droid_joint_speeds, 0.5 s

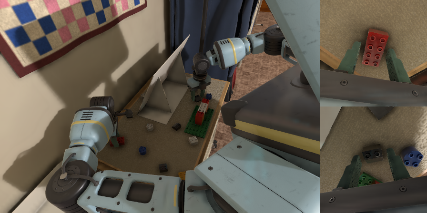R joints 120 25 -111 82 95 -70 65, 567 -140 37, 0 0 -100, -16 -99 0, 46. L joints 101 49 -80 84 79 -85 -82, 567 339 39, 0 0 -100, -90 43 0, 46. Torso joints 394. Base. Camera 51 396 668, 63 -36 -69, -55 -83 -7

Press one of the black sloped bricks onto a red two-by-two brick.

[-0.02, -0.01, -0.01, -0.01, -0.01, 0.02, 0.00, 0.58, -0.02, -0.01, 0.00, -0.01, -0.01, 0.02, -0.01, 0.58, 0.000, 0.000, 0.000, 0.000]
